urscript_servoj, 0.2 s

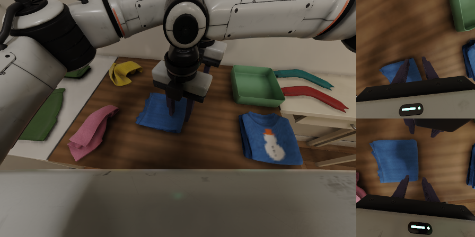R joints 103 16 -92 108 102 -86 116, 360 -4 91, 1 2 -100, -41 -91 -2, 45. L joints 96 -4 -87 64 93 -96 -136, 489 -62 93, 1 2 -100, -41 -91 -2, 45. Torso joints 269. Base. Head 0 58. Camera 139 0 423, 53 0 -85, 0 -100 0
servoj([1.7945, 0.2849, -1.6140, 1.8901, 1.7735, -1.5070, 2.0215]) # right
rq_move(165) # right
servoj([1.6696, -0.0636, -1.5170, 1.1187, 1.6209, -1.6730, -2.3797]) # left
rq_move(166) # left
set_torso([0.269])
set_base([0.000, 0.000, 0.0000])
set_head([0.0017, 1.0179])

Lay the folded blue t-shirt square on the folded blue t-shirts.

servoj([1.7670, 0.3193, -1.6159, 1.9475, 1.7256, -1.4586, 1.9857]) # right
rq_move(171) # right
servoj([1.6623, -0.0521, -1.5419, 1.1645, 1.6025, -1.6841, -2.2886]) # left
rq_move(172) # left
set_base([0.000, 0.000, -0.0002])
